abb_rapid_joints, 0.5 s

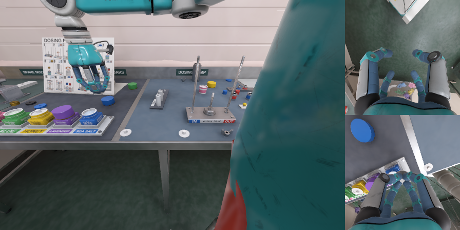R joints 74 45 -69 79 -95 87 83, 538 -224 129, 0 0 -100, -82 57 0, 7, tips 0 -10 123, 9 0 123, 0 10 122, -11 0 122. L joints 73 64 -76 132 -96 82 -97, 334 218 137, 1 0 -100, -100 1 -1, 59, tips 0 36 123, 36 0 123, 0 -36 123, -36 0 123. Torso joints 484. Base. Head -54 34. Camera 128 -72 273, 48 -67 -57, -81 -58 0
T_ROB_R: MoveAbsJ [74.4,45.4,-69.2,79.2,-95.3,86.9,82.5], vmax, fine, tool0;
T_ROB_R: g_MoveTo 6.9;
T_ROB_R: Set_thumb [0.0,-10.0,122.8];
T_ROB_R: Set_index [9.2,0.0,122.6];
T_ROB_R: Set_middle [0.0,10.3,122.4];
T_ROB_R: Set_ring [-11.1,0.0,122.5];
T_ROB_L: MoveAbsJ [73.4,64.4,-75.6,132.0,-96.4,81.9,-97.2], vmax, fine, tool0;
T_ROB_L: g_MoveTo 59.4;
T_ROB_L: Set_thumb [0.0,36.4,123.3];
T_ROB_L: Set_index [36.2,0.0,122.9];
T_ROB_L: Set_middle [0.0,-36.3,123.3];
T_ROB_L: Set_ring [-36.4,0.0,123.1];
Set_torso [483.7];
Set_base [0.0,0.0,0.0];
Set_head [-54.4,34.5];

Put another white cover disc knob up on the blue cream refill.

T_ROB_R: MoveAbsJ [74.8,34.4,-71.4,66.6,-98.0,83.5,80.8], vmax, fine, tool0;
T_ROB_R: g_MoveTo 0.0;
T_ROB_R: Set_thumb [0.0,-1.9,118.3];
T_ROB_R: Set_index [-2.8,0.0,115.5];
T_ROB_R: Set_middle [0.0,-1.8,115.4];
T_ROB_R: Set_ring [1.2,0.0,116.1];
T_ROB_L: MoveAbsJ [73.3,64.4,-75.6,132.0,-96.3,81.8,-97.3], vmax, fine, tool0;
T_ROB_L: g_MoveTo 59.7;
T_ROB_L: Set_thumb [0.0,36.5,123.2];
T_ROB_L: Set_index [36.0,0.0,123.0];
T_ROB_L: Set_middle [0.0,-36.6,123.3];
T_ROB_L: Set_ring [-36.3,0.0,123.1];
